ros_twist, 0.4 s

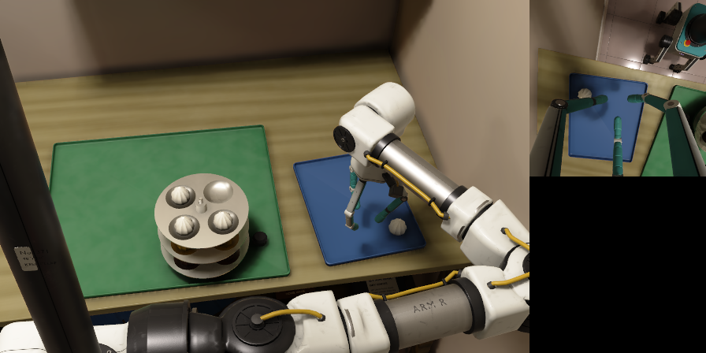R 453 -449 97, 0 1 -100, 25 97 1, 45, tips 0 -29 199, 25 14 199, -25 15 199. Base. Camera -328 -182 1164, 64 -6 -76, -8 -100 1

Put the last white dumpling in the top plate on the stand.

twist: {linear: {x: 0.041, y: -0.152, z: -0.063}, angular: {x: 0.00, y: 0.00, z: 0.00}}
gripper: {position: 0.045}
thumb: {thumb_x: 0.000, thumb_y: 0.000, thumb_z: 0.000}
index: {index_x: 0.000, index_y: 0.000, index_z: 0.000}
middle: {middle_x: 0.000, middle_y: 0.000, middle_z: 0.000}
cmd_vel: {linear: {x: 0.000, y: 0.000}, angular: {z: 0.000}}
